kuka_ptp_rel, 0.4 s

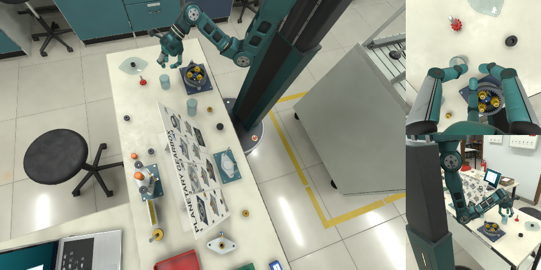R joints 44 3 124 36 -86 129, 403 -212 116, 23 -15 -96, -95 -26 -19, 25, tips 0 -21 152, 18 10 152, -18 11 153. Torso joints 722. Base. Camera 615 379 787, -24 -29 -93, -85 52 6

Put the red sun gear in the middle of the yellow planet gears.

PTP_REL {A1 -4.47, A2 9.13, A3 -11.60, A4 -0.31, A5 5.57, A6 -2.67}
GRIP(25.6)
